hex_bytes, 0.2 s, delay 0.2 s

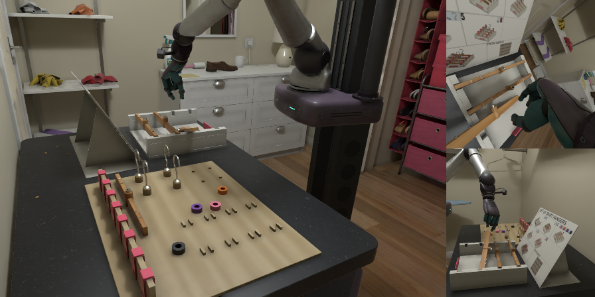R -164 285 1217, 28 96 0, -76 22 61, 19, tips 15 23 124, 16 70 125, 6 43 75, -10 40 66, -22 39 60. Base. Camera 1223, 1 37 93, 100 -3 0

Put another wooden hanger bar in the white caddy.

8638689638D98309D7CA3800800800800800800800800800800800800800800800800800800
